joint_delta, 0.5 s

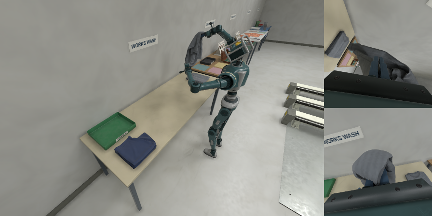R joints 143 27 -88 82 -100 85 -125, 518 -122 772, 90 -1 -43, -1 -100 0, 10. L joints 83 54 -80 107 -84 9 -88, 570 76 479, 59 -80 -5, 18 8 98, 4. Torso joints 505. Base. Camera -185 1534 1110, 48 -61 -62, -80 -61 -2

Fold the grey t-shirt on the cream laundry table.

R484536502549513501505495 L592538525535263642586502 B500500500
